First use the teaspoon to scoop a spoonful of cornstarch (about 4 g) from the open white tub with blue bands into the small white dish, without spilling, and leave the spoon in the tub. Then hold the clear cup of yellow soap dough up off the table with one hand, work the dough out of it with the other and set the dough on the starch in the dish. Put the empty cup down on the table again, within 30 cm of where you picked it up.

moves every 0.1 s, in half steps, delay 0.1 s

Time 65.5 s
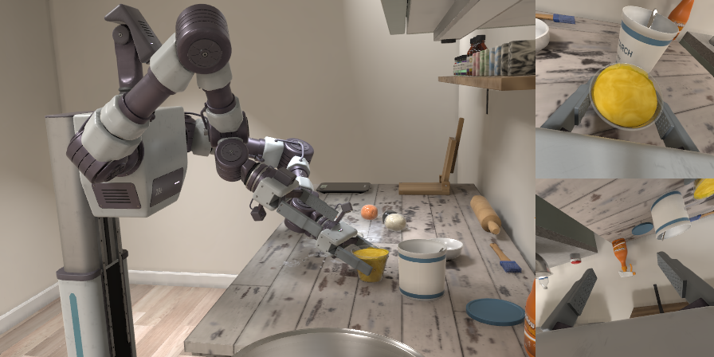C510 R524567501579553468538500592104e468475498 L558606542573542446440500420081e515554645

L498498502500500500504
hold
hold
hold
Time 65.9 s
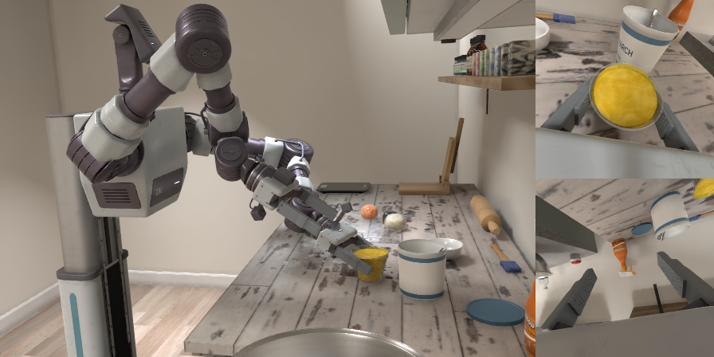C510 R524567501579553468538500592104e468475498 L558606542573542446440500420081e515554645

hold
hold
hold
L498498500500500500523
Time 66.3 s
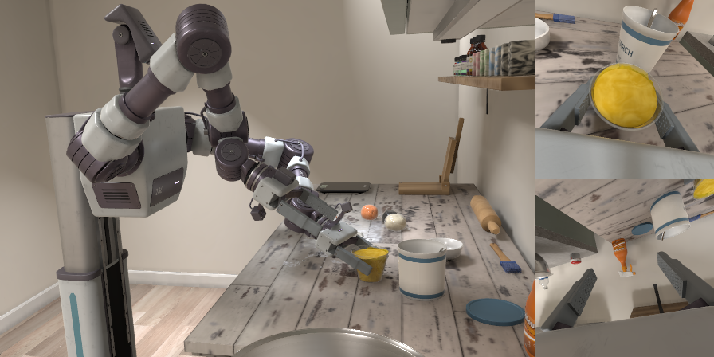C510 R524567501579553468538500592104e468475498 L558606542573542446440500420081e515554645

hold
hold
hold
hold
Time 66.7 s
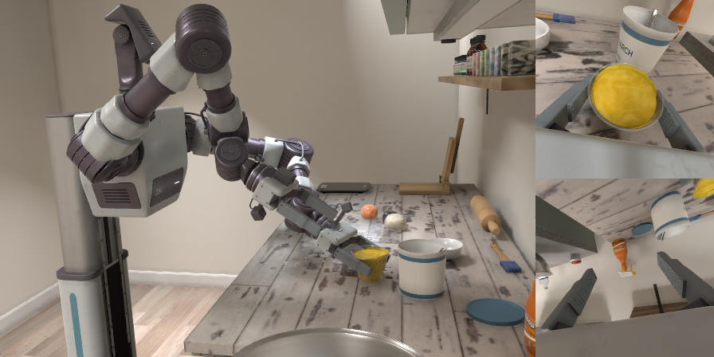C510 R524567501579553468538500592104e468475498 L558606542572542446440500420103e515554645

hold
hold
hold
L491496506
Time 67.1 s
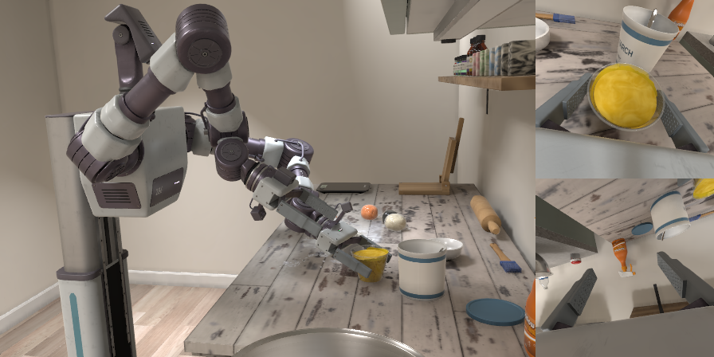C510 R524567501579553468538500592104e468475498 L558606542572542446440500420104e515554645

L475486519
L461476530
L454472535
L454468535
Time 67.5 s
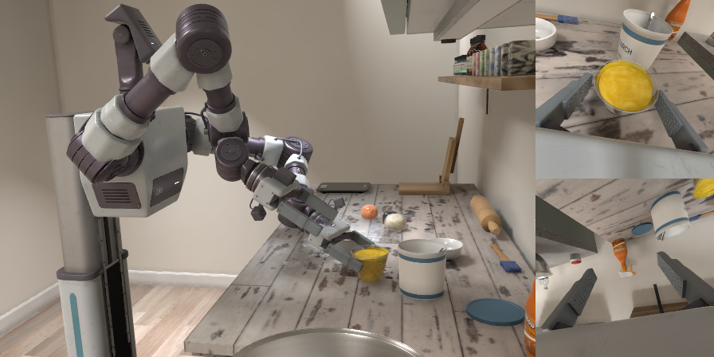C510 R524567501579553468538500592104e468475498 L552603546572543446440500420104e514553648

L460460534
L471444530e500464533
L486422525e508430519
R502504512500496498500 L499404527500500500460e513406514
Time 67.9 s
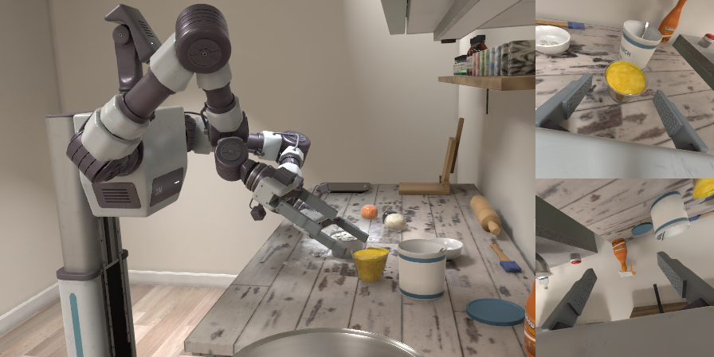C510 R524567501579553468538500592104e468475498 L545591553572542445440499420104e514545656

R515516548499486496500 L510404545500500502460e501402528
R528526584499478494500 L518416566503502504460e486412556
R535530603498474490500 L525438593505504505460e462438592
R536532607498472490500 L529458611505508505460e439466623
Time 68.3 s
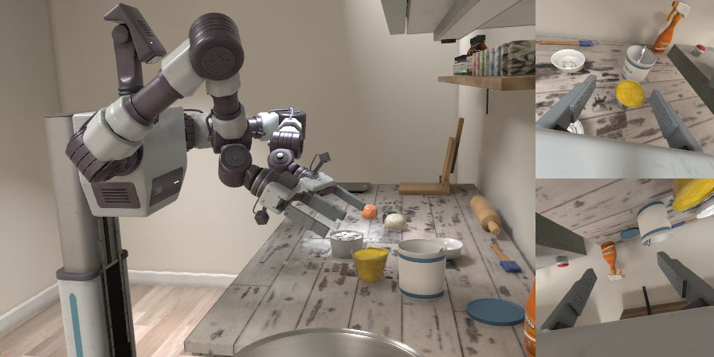C510 R529572515584549478526499597104e476481508 L548575565571544445439500421081e511528668

R534534606498470490500 L528470617505508507460e428484625
R531534602498472490500 L525470615505508505460e422490616
R529542592498474490500 L525472613507510505460
R526550576499478492500e529574482 L527472613507510505460
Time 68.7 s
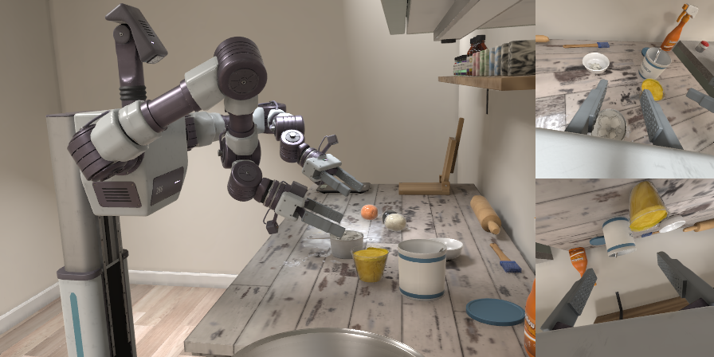C510 R537579536590544494507500600104e485492519 L554569589565549442434500425045e495525692

R520556553501486496500e525584459 L527474613505508507467
R516556534e521578470 L522476598505508505500
R510558523e519576480 L513484557
R507554517e514572477 L502494520
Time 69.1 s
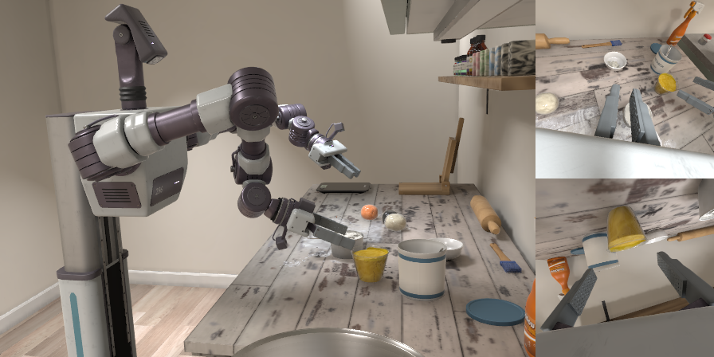C510 R542591545591542499501500600104e489508514 L559565608561553440430500429012e481525703

R501532508500500500500e505540481
Re501512492
hold
hold
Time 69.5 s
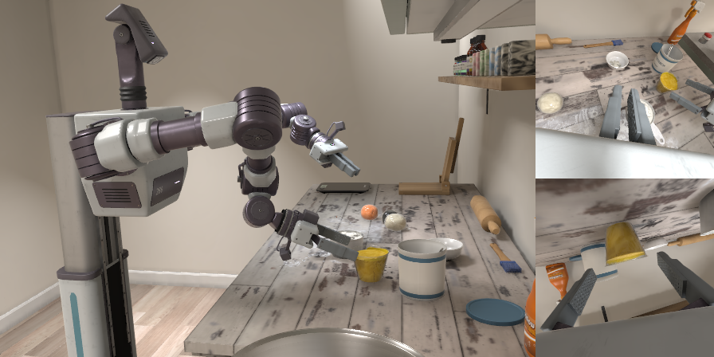C510 R543595546591542499501500600104e490514511 L559565608561553441430500429012e481525703

hold
hold
hold
R491498498
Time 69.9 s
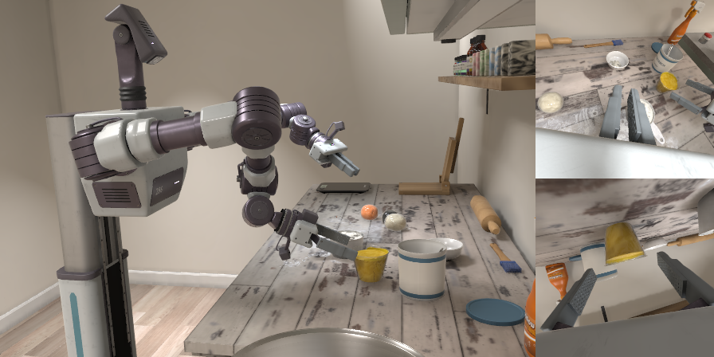C510 R542595546591542500501500600104e490514511 L559565608561553441430500429012e481525703

hold
hold
hold
hold
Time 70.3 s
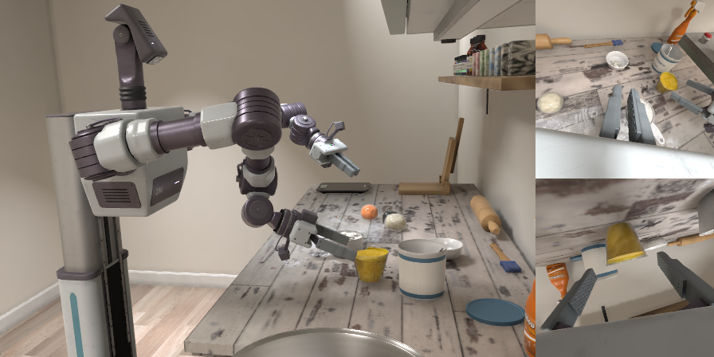C510 R542595546591542500501500600104e490514511 L559565608561553441430500429012e481525703

hold
R508512499e498498490
R520524498e495496485
R530526496e496494489
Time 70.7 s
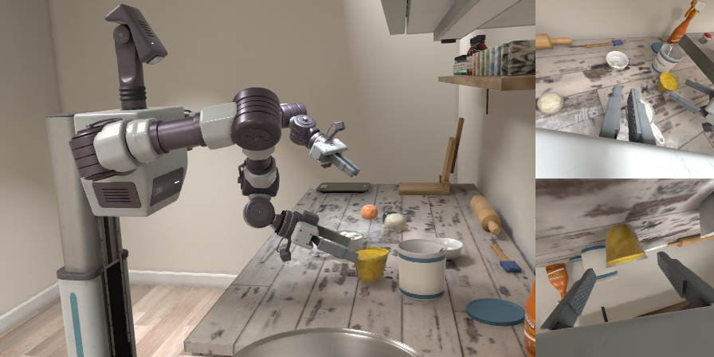C510 R544598545591542499501500600104e490514509 L559565608561553441430500429012e481524703

R530522498e498492502
R532520498e501496508
R535520500e503506506
R535518500e503510504
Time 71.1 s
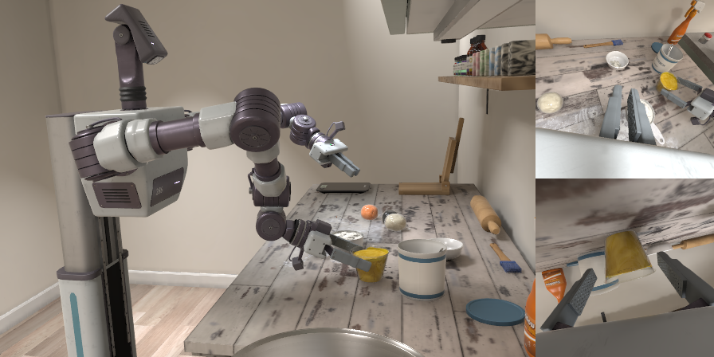C510 R552603545591542499501500600104e490515509 L559565608561553441430500429012e481525703

R533518500e502516500
R520510500e502512502
Re500504502
hold
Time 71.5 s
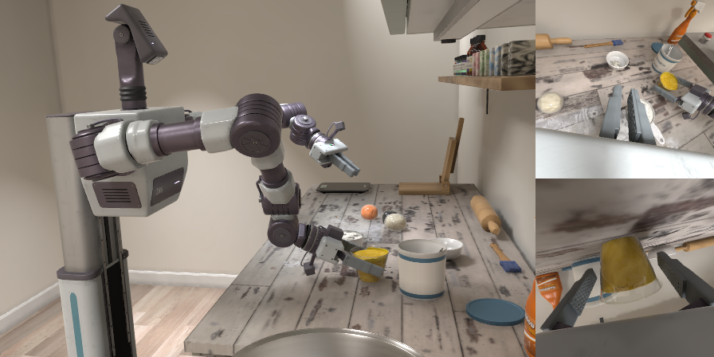C510 R557606545591542499501500600104e490517509 L559565608561553441430500429012e481525703

R496498499500500500470
hold
hold
hold
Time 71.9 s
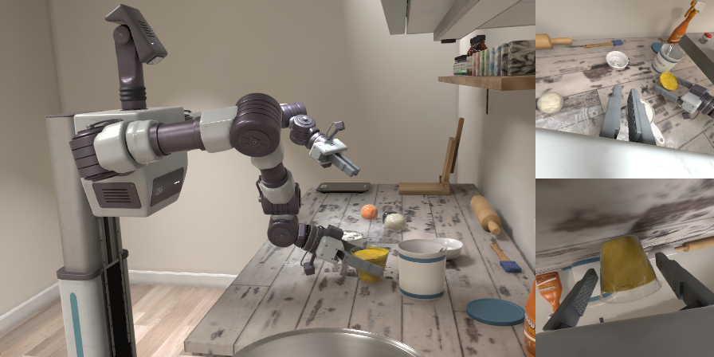C510 R557606545591542499501500600089e490517509 L559565608561553441430500429012e481525703

L498498498
hold
hold
hold
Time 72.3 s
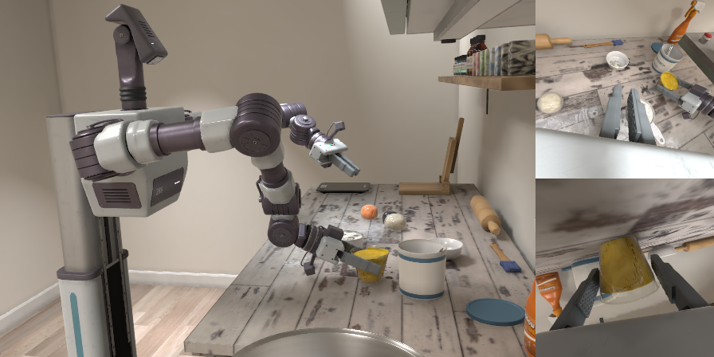C510 R557606545591542499501500600080e490517509 L559565608561553441430500429012e481525703

hold
hold
hold
hold
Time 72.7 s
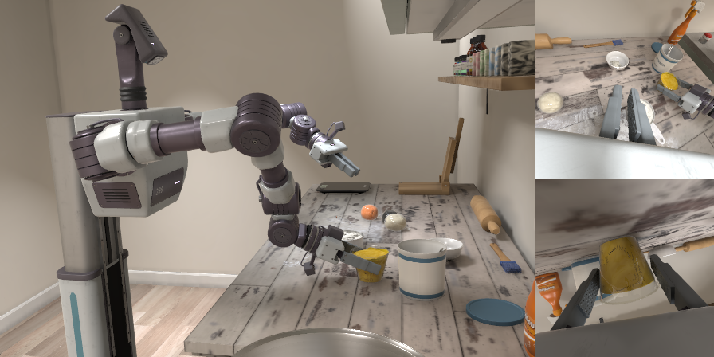C510 R557606545591542499501500600080e490517509 L559565608561553441430500429012e481525703

R498498498
hold
hold
hold
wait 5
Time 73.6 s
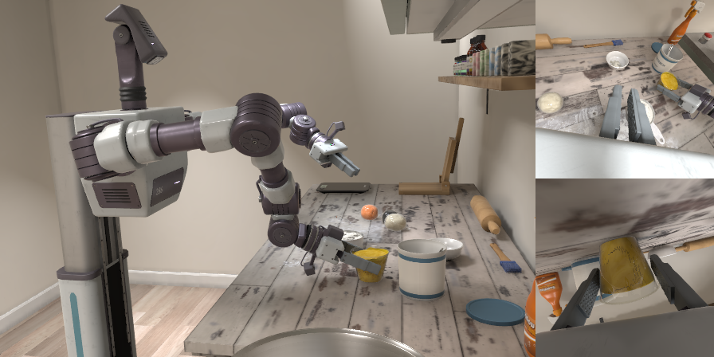C510 R557606545591542499501500600080e490517509 L559565608561553441430500429012e481525703

hold
hold
hold
hold
